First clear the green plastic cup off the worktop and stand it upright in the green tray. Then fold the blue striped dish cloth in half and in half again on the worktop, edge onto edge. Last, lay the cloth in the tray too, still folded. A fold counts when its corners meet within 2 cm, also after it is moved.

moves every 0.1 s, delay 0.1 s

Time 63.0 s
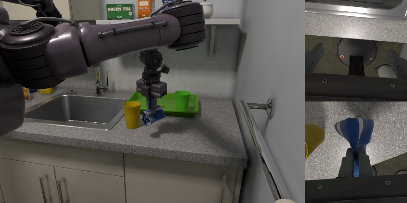C519 R497582460501599513576508436007e514501380 L401550474500600500597500478110e334469439

R507484507501518503500e496492505
R507486508501518503500
R506487510502517503500
R505489511503517503500
R504491512503517503500
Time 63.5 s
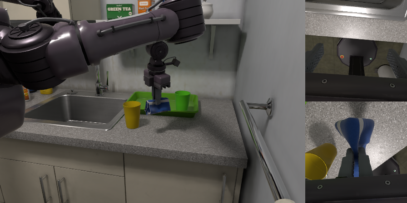C519 R501576465500599516553514416007e513499381 L401550475500600500597500478110e334469439

R503492513503517503500
R502493514503518503500
R502495515503518503500
R502496515503517503500
R502495515504517504500
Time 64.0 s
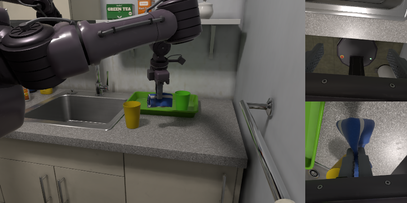C519 R503573474500598521521521404006e511499385 L401550475500600500597500478110e334469439

R503494514504517504500
R503495514503517503500
R502495515503517503490
R502495515504517504500e494499512
R501496515504517504500e494499511
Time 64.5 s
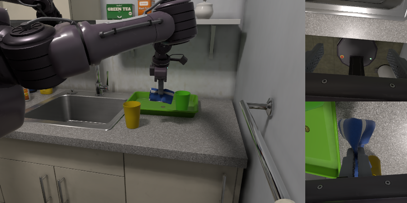C519 R506571482501596528487527405005e509500389 L401550475500600500597500478110e334469439

R501497514504517504500
R501498514504517505500
R500498515504517506500
R499500515503517506500
R498500515503517506500
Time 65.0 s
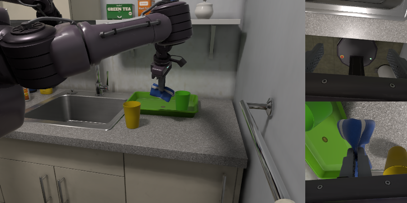C519 R507571491501594533454530416005e507501393 L401550474500600500597500478110e334469439

R497501515504516506500
R497502515504516506500
R497503515504516507500
R496504515504516507500
R496505515504516507500
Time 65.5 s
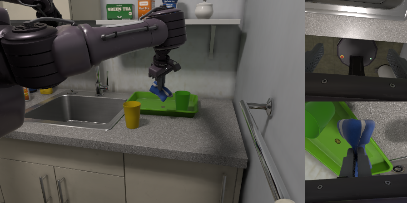C519 R506573500501592540428528437005e505505398 L401550474500600500597500478110e334469439

R495504516505516508500
R495504515505516508500
R496504514505516507500
R496504515504516507500
R496505515504516508500
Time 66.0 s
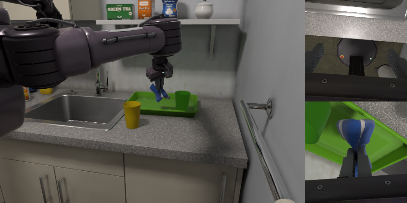C519 R504576510501588547409520464005e502510402 L401550474500600500597500478110e334469439

R495505515505516508500
R495505515505516507500
R496504515504516507500
R496504514504516508500
R496504514504515508500
